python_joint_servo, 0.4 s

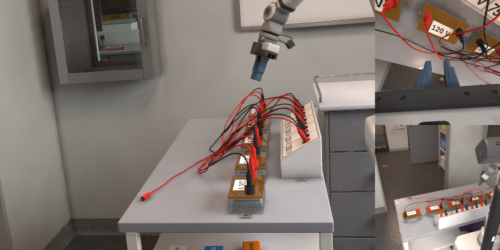R joints 31 14 114 30 44 -84, 520 -182 210, 33 21 -92, -54 84 -1, 21. Torso joints 518. Camera 351 1624 516, 22 -94 -25, -97 -21 -9
arm.servo_j([0.536, 0.249, 1.996, 0.525, 0.775, -1.468])
arm.gripper.move(0.021)
torso.move(0.518)

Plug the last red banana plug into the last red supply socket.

arm.servo_j([0.301, 0.240, 1.919, 0.193, 0.798, -0.737])
